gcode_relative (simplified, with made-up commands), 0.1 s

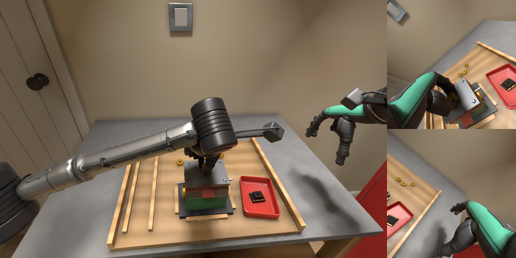R 490 -370 184, -1 1 -100, 100 1 -1, 91, tips 15 -7 124, 24 100 126, 6 100 125, -10 40 66, -21 39 59. L 475 -70 144, 2 1 -100, -100 1 -2, 11, tips 15 -34 124, 24 -60 125, 6 -60 125, -10 -43 56, -22 -42 51. Base. Camera 152 -8 484, 82 -8 -57, -9 -100 1

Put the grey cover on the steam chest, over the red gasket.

T1 G91 G1 X0.0 Y0.0 Z0.0 A0.0 B0.0 C0.0 S91.2
T2 G91 G1 X0.2 Y-0.2 Z-1.8 A0.0 B0.0 C0.0 S0.3
